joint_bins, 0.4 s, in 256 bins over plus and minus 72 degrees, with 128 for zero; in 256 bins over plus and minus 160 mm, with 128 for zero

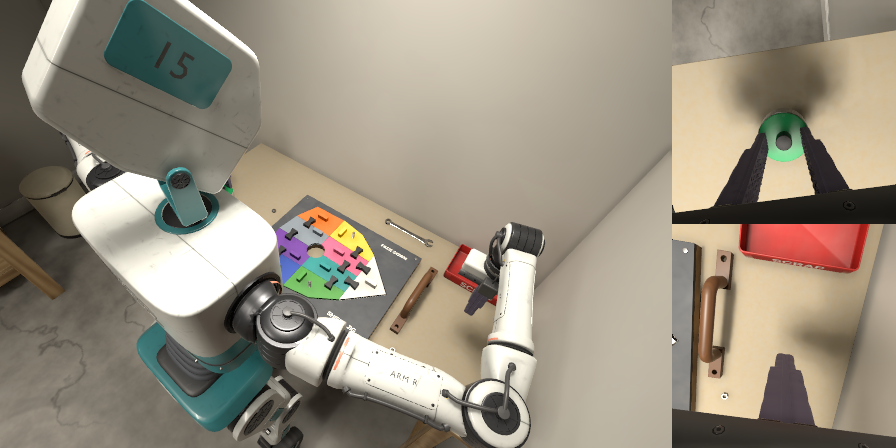R joints 84 76 -75 95 -91 99 15, 429 -460 137, 0 0 -100, 7 -100 0, 0. L joints 92 83 -103 120 85 -80 -49, 353 380 42, 0 0 -100, 100 6 0, 42. Torso joints 391. Base. Camera -92 -421 882, 52 38 -76, 63 -78 5

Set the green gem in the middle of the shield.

128 128 128 128 128 128 128 0 128 128 128 128 128 128 128 1 128 128 128 128
